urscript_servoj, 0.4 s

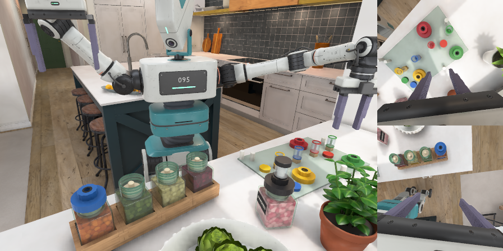R joints -5 136 35 80 -43 115 -161, 344 -375 408, 0 0 -100, 0 -100 0, 128. L joints 119 59 -107 64 -80 104 -14, 498 493 192, 0 -1 -100, 31 95 -1, 58. Torso joints 391. Base. Camera 1052 -228 500, -89 24 -39, 27 96 0
servoj([-0.0954, 2.3811, 0.6030, 1.3993, -0.7542, 2.0146, -2.8182]) # right
rq_move(0) # right
servoj([2.0723, 1.0250, -1.8598, 1.1094, -1.3933, 1.8160, -0.2465]) # left
rq_move(140) # left
set_torso([0.391])
set_base([0.000, 0.000, 0.0000])

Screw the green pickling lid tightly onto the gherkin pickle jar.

servoj([2.0434, 1.1092, -1.9468, 1.0847, -1.4059, 1.7098, 0.3743]) # left
set_base([0.000, 0.000, -0.0003])
